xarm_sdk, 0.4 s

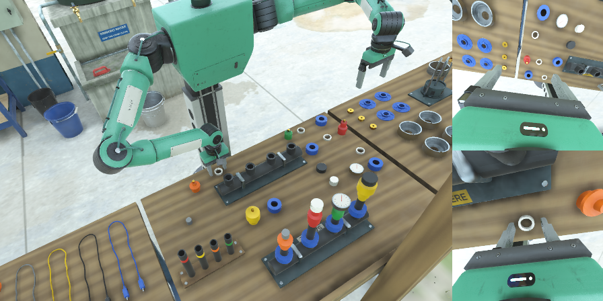R 314 -151 20, 0 0 -100, 1 -100 0, 57. L 489 454 321, 0 0 -100, 0 -100 0, 110. Base. Camera 1093 -414 983, -64 26 -72, 48 87 -11
right.set_servo_cartesian([314.5, -150.6, 20.1, 179.9, -0.2, 0.5])
right.set_gripper_position(439)
left.set_servo_cartesian([488.9, 453.9, 320.6, 179.9, 0.1, 0.0])
left.set_gripper_position(850)
base.move(0.0, 0.0, 0.0)

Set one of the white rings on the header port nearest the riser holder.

right.set_servo_cartesian([315.5, -147.9, 13.2, 179.9, -0.2, 0.5])
right.set_gripper_position(246)
left.set_servo_cartesian([489.1, 454.0, 320.5, 179.8, 0.1, 0.0])
base.move(0.1, 0.2, 0.0)
